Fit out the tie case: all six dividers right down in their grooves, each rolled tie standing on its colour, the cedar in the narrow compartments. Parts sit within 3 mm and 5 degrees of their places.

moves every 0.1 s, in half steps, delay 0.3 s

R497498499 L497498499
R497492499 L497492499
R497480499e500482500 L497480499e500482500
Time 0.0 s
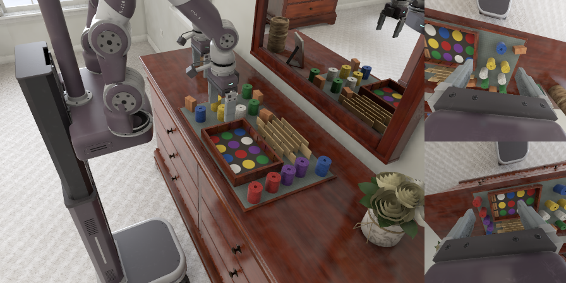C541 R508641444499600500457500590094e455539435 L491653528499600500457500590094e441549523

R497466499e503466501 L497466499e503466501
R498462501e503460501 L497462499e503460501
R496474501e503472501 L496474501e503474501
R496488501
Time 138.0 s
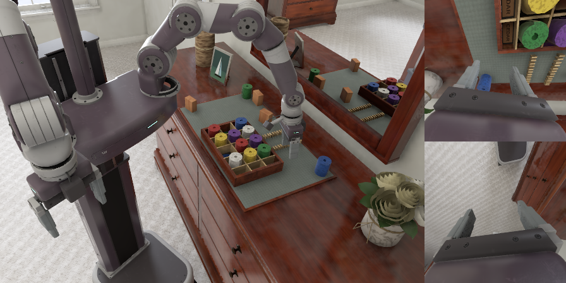C541 R435634344499600501565500576094e405533388 L575693456512599496492505600066e525579464

L591508498502562489500
L564520497500546490500
L535526498500526493500
L514526500
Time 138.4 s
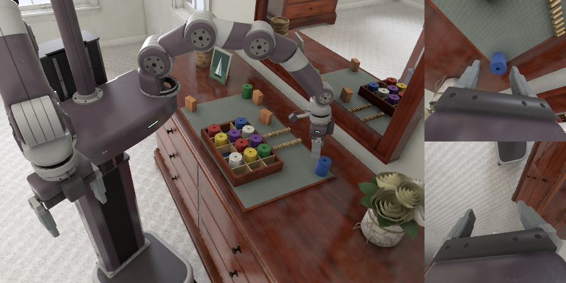C541 R435634344499600501565500576094e405533389 L600693456515598490546502589066e534594466

L502516499499500498500
L499506498
hold
hold
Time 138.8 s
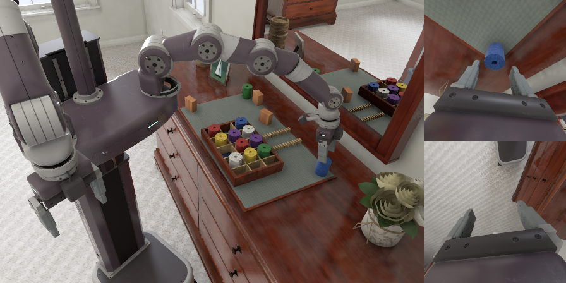C541 R435634344499600501565500576094e405533389 L607699456516598487560501580066e537607467

hold
hold
hold
L494496499
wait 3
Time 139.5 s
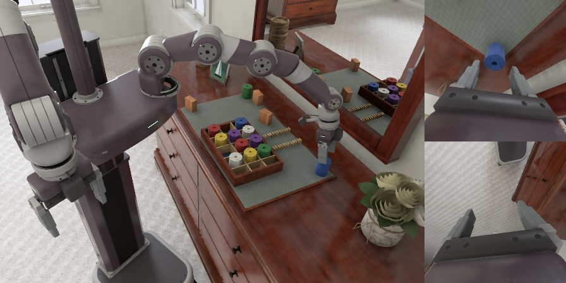C541 R435634344499600501565500576094e405533389 L607699456516598487560501580066e537608467

L497512499
L494530499
L494538499
L496532501
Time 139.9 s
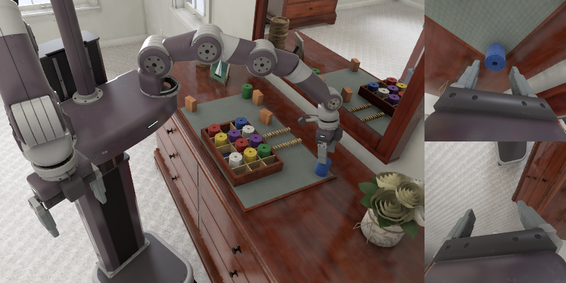C541 R435634344499600501565500576094e405533389 L607699455516598487560501580066e537608467

L497518499
hold
hold
L497496499500500500478
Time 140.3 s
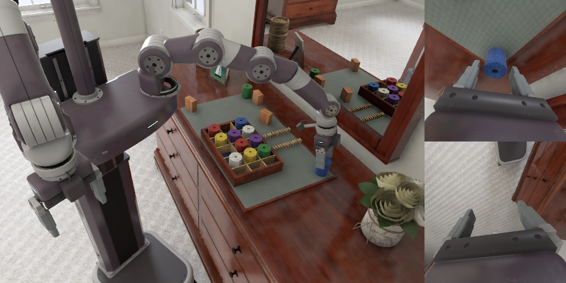C541 R435634344499600501565500576094e405533389 L606706455516598487560501580066e538614467

hold
hold
hold
L496498501502500499493
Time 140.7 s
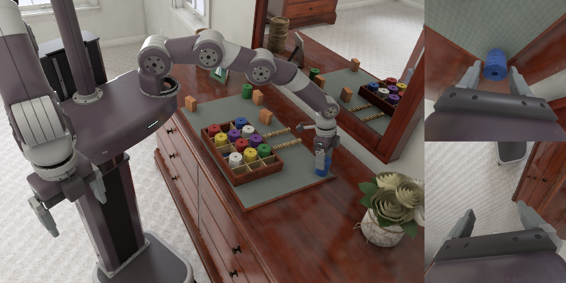C541 R435634344499600501565500576094e405533389 L606707455516598487560501580050e538615467

hold
L496498501500500500500
hold
L498498501
hold
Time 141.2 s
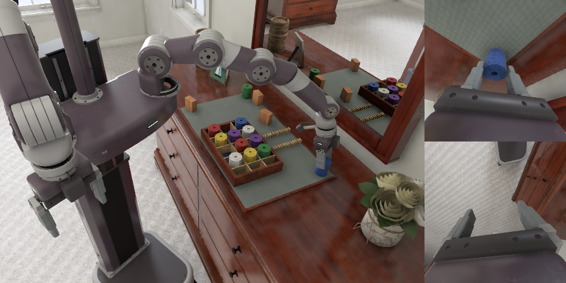C541 R435634344499600501565500576094e405533389 L606707455517598487560500580050e537614467

hold
L497482499
L497462499
L497426499
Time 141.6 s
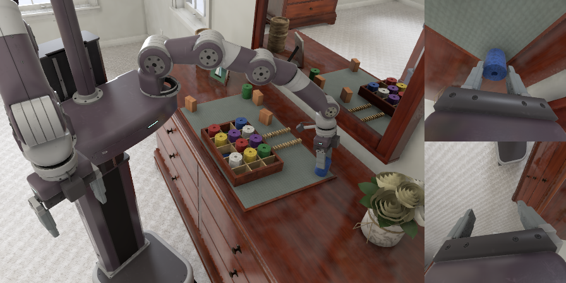C541 R435634344499600501565500576094e405533389 L606707455516598487560501580050e538615467

L491402501
L460406506500496500500
L421430513501492502500
L389460518499490503500
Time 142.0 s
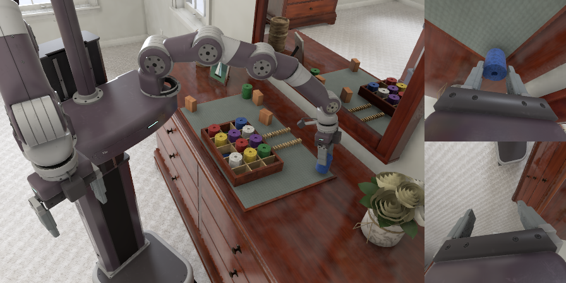C541 R435634344499600501565500576094e405533389 L606700455517598487560500580050e537608467

L374484521499490503500
L369498522501490502500
L369500522502488503500
L369500525509486503500
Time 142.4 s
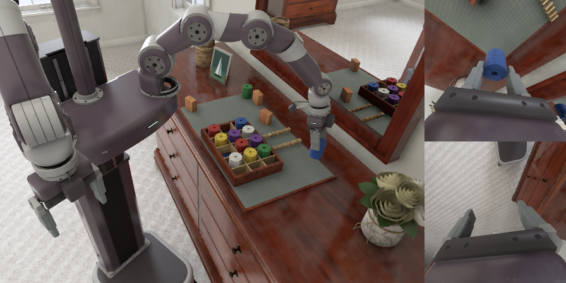C541 R435634344499600501565500576094e405533389 L593685458518598488556500583050e530584468

L370500526516484501500
L369500525513486501500
L368498523506488501500
L369498522501488502500e442474511
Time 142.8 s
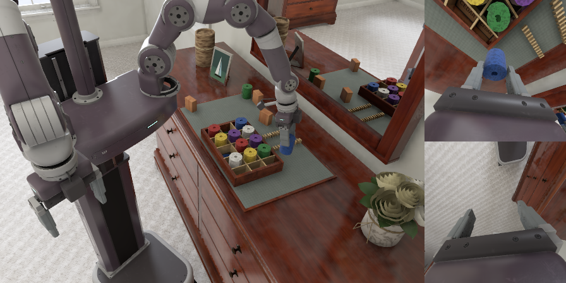C541 R435634344499600501565500576094e405533388 L567685463518598492549498587050e518571469

Re500500500 L369500522497488502500e443480515
Re502498499 L378504521491490501500e467482523
L394504515486492500500
L425512508488494501500
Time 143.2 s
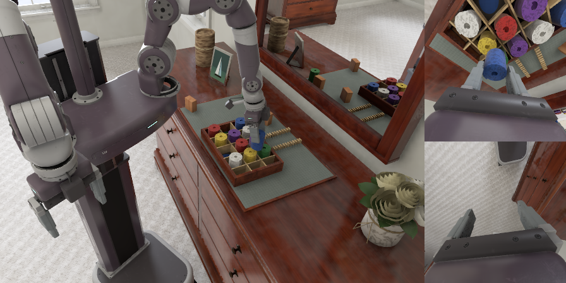C541 R435634344499600501565500576094e405533389 L541685467519598499541493591050e507563469

L457514505494498502500
L482510503
L493504500
hold
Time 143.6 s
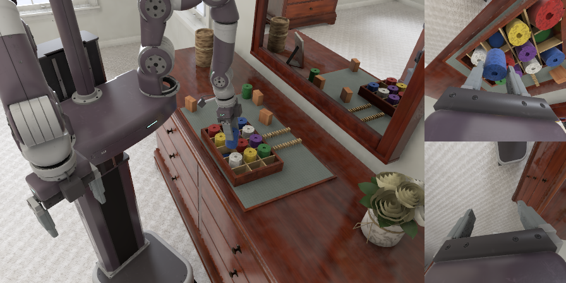C541 R434634344499600501565500576094e405533388 L519686471520598493535499594050e503561475

hold
hold
hold
L501498502
